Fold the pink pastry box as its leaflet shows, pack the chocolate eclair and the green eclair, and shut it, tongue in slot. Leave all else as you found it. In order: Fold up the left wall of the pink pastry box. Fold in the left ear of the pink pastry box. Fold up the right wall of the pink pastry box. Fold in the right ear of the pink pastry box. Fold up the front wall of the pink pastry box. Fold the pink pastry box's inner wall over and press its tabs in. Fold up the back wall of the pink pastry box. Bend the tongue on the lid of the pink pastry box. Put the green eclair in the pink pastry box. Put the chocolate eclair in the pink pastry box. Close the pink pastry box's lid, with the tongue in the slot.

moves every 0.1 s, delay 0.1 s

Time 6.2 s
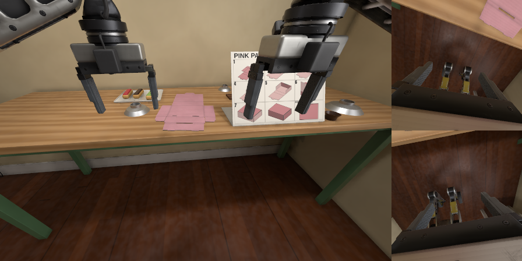C534 R541532311500600500598500520110e602510293 L461534322500600500598500519110e411511281

hold
R500498500 L500498500
R500492500e500492500 L500492500e500492500
R500484500e500484500 L500484500e500484500
R500478500e500479500 L500478500e500479500
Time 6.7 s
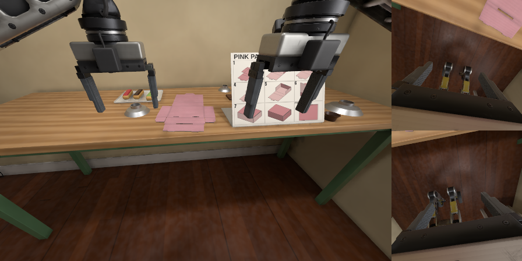C534 R541531311500600500598500520110e602510293 L461534322500600500598500519110e411511281

R500475500e499477500 L500475500e501477500
R500475500e499477500 L500475500e501477500
R500477500e499479500 L500477500e501478500
R500481500e500481500 L500481500e500481500
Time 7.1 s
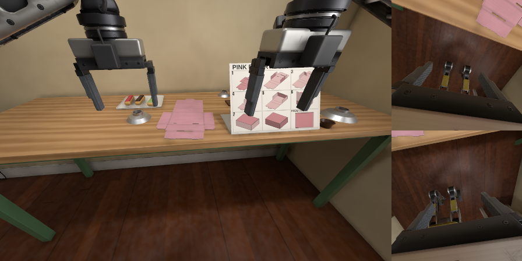C534 R541530311500600500598500519110e602510293 L461532322500600500598500519110e412511281

R500482500e500481500 L500482500e500481500
R500483500e500481500 L500482500e499481500
R500481500e500481500 L500481500e499481500
R500480500e500481500 L500481500e500481500
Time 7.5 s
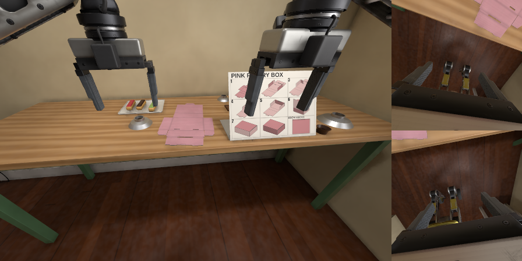C534 R541530311500600500598500520110e602510293 L461533322500600500598500519110e412511281

R500483500e501482500 L500483500e499482500
R500490500e502485500 L500489500e498486500
hold
hold
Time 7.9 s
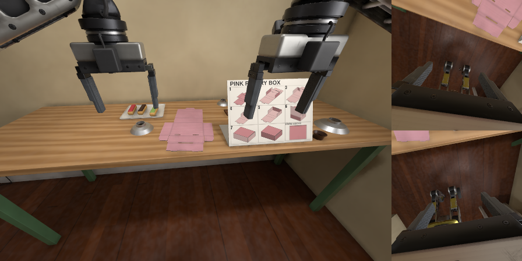C534 R541532311500600500598500520110e602510293 L461534322500600500598500519110e411512281

hold
hold
hold
B500500502
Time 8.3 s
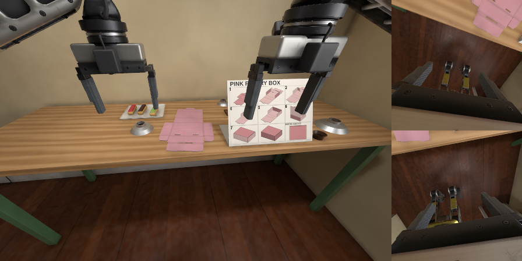C534 R541532311500600500598500520110e602510293 L461534322500600500598500519110e411511281

B502500508
L500500500 B505500518
B508500529
R499500501 B510500540
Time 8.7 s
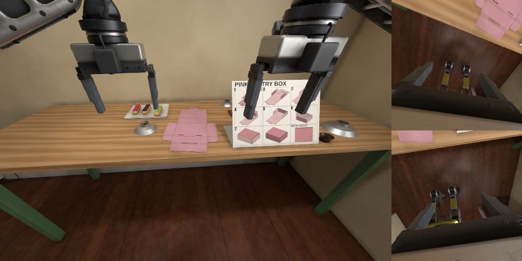C534 R541532311500600500598500520110e602510293 L461534322500600500598500519110e411511281

L499500500 B513501549
R499500500 B515501557
L498500500 B516501564
R499500500 B517501569
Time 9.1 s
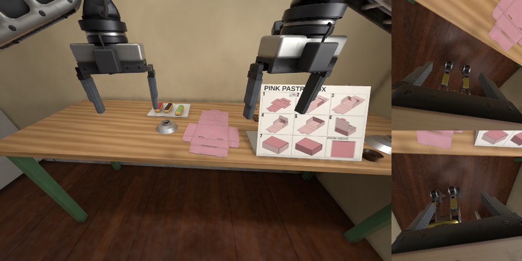C534 R540532311500600500598500520110e604510289 L461534322500600500598500519110e413511282

B519501573
B520501576
B520502577
B519502577
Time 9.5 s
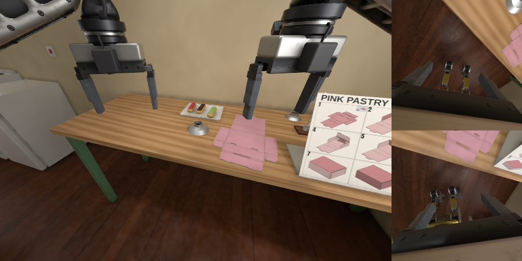C534 R540532311500600500598500520110e604510289 L461534322500600500598500519110e413511282

B519501574
B518501570
B517501565
B515501559
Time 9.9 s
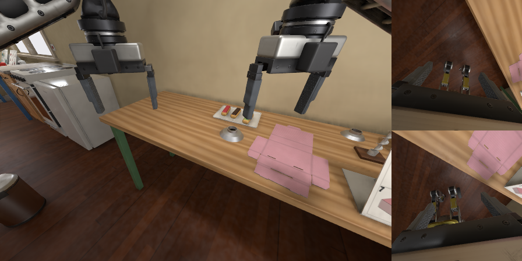C534 R540532311500600500598500520110e604510289 L461534322500600500598500519110e412511282

B513501551
L501500500 B510500542
B508500532
B506500521
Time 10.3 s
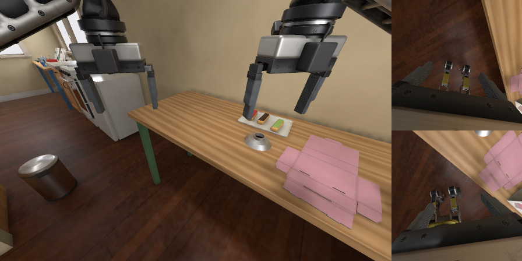C534 R540532311500600500598500520110e603510291 L461534322500600500598500519110e412511281

R501500500 L501500500 B503500511
R502500499 B501500500
B501500490
B503500480
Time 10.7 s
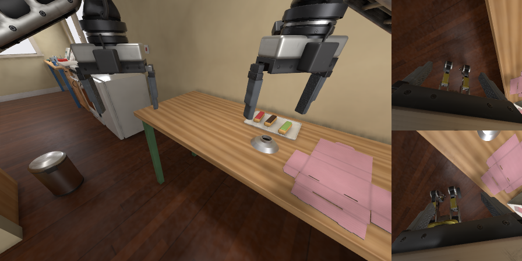C534 R541532311500600500598500519110e602510293 L461534322500600500598500519110e411511280

B505500471
L501500501 B507500462
B509500454
R501500500 L501500500 B510499446
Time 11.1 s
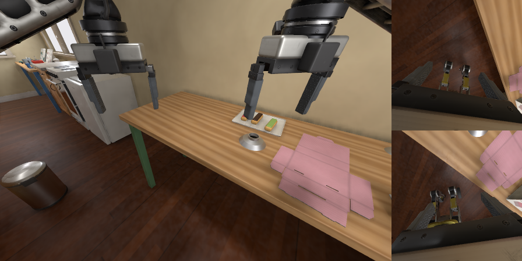C534 R541532311500600500598500519110e601510294 L461534322500600500598500519110e410511279

B511499440
B511499434
B512499429
B513499425
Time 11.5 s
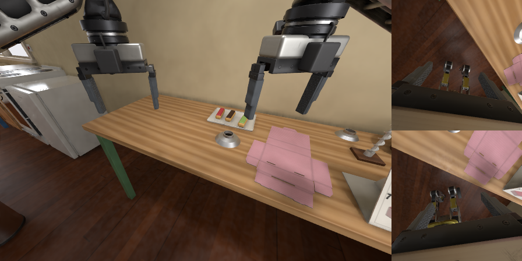C534 R541532311500600500598500519110e601510295 L461534322500600500598500519110e410511278

L501500501 B514500423
B514499422
B513499421
R501500500 B513499422
